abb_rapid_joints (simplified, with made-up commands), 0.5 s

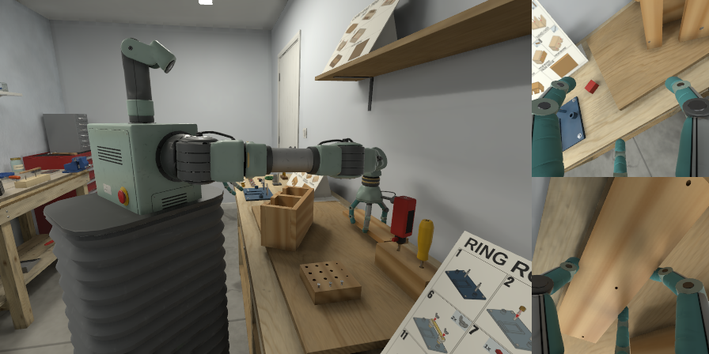R joints 88 43 -97 52 -116 98 19, 611 -430 78, 0 0 -100, -76 65 0, 96, tips 0 -68 146, 39 30 147, -42 30 147. L joints 73 58 -82 118 -125 44 -83, 546 151 148, 52 -59 -62, -74 -67 2, 138, tips 0 77 147, 66 -38 147, -66 -39 147. Torso joints 405. Base. Camera -310 -705 462, 75 62 -22, 63 -77 -1
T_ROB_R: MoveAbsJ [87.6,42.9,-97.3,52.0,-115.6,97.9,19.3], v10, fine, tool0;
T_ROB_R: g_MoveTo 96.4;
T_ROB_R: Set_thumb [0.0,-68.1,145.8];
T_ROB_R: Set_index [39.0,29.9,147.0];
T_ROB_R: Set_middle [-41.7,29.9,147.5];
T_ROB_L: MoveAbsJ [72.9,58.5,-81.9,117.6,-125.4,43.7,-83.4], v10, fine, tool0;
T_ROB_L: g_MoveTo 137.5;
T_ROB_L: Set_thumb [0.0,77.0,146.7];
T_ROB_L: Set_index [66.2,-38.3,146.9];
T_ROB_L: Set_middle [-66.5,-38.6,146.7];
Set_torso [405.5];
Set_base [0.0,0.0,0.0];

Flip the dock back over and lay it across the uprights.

T_ROB_R: MoveAbsJ [101.7,53.7,-98.6,84.0,-119.4,111.1,34.0], v300, fine, tool0;
T_ROB_R: g_MoveTo 81.3;
T_ROB_R: Set_thumb [0.0,-42.2,145.6];
T_ROB_R: Set_index [25.3,15.0,144.0];
T_ROB_R: Set_middle [-28.8,16.2,145.3];
T_ROB_L: MoveAbsJ [72.9,58.4,-81.9,117.5,-125.2,43.6,-83.5], v10, fine, tool0;
T_ROB_L: g_MoveTo 137.6;
T_ROB_L: Set_thumb [0.0,76.9,146.2];
T_ROB_L: Set_index [66.1,-38.2,147.0];
T_ROB_L: Set_middle [-66.3,-38.4,146.8];
Set_base [0.0,0.1,0.0];
